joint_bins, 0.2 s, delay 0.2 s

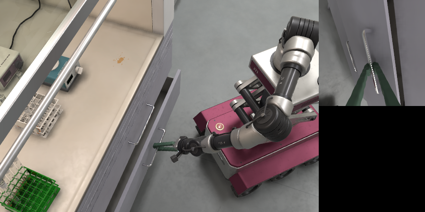R joints -46 94 -44 86 -44 7 48, 655 -13 132, 49 -57 -66, 46 -47 75, 5. Torso joints 65. Camera 953 710 1673, -22 -50 -84, -91 41 -1

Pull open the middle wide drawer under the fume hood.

109 125 133 140 134 132 134 0 128
